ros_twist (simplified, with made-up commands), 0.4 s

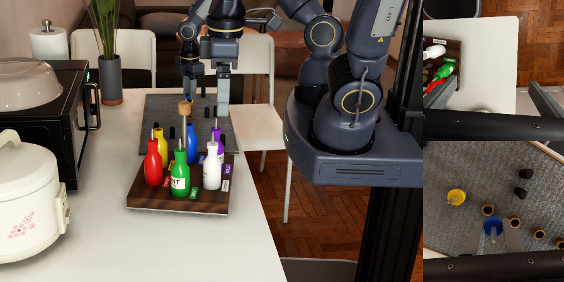R 464 -366 823, 0 0 -100, -61 79 0, 26. L 349 382 1110, 0 0 -100, 0 100 0, 110. Base. Camera 349 1308 1474, 2 -90 -44, -100 -3 2

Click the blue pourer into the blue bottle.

right_twist: {linear: {x: -0.008, y: 0.184, z: 0.127}, angular: {x: 0.00, y: 0.00, z: 0.00}}
right_gripper: {position: 0.000}
left_twist: {linear: {x: 0.000, y: 0.000, z: 0.000}, angular: {x: 0.00, y: 0.00, z: 0.00}}
left_gripper: {position: 0.110}
cmd_vel: {linear: {x: 0.000, y: 0.000}, angular: {z: 0.000}}
